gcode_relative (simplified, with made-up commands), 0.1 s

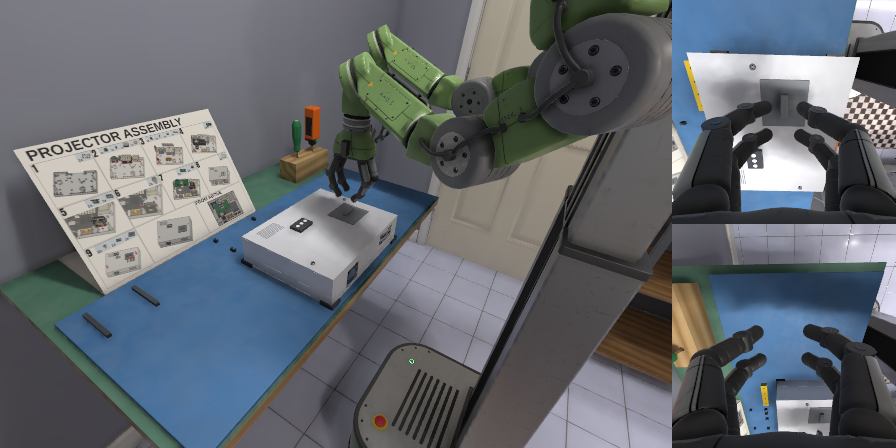R 470 -259 185, 0 0 -100, -100 -1 0, 43, tips 19 -30 146, 18 29 147, -18 29 146, -18 -30 146. L 360 47 145, 0 -1 -100, -100 -1 0, 26, tips 18 21 146, 18 -21 147, -18 -21 146, -18 21 147. Base. Camera 16 686 506, 43 -73 -53, -84 -54 6

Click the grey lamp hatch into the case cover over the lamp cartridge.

T1 G91 G1 X0.0 Y0.0 Z0.0 A0.0 B0.0 C0.0 S42.4
T2 G91 G1 X0.0 Y0.0 Z0.0 A0.0 B0.0 C0.0 S25.6
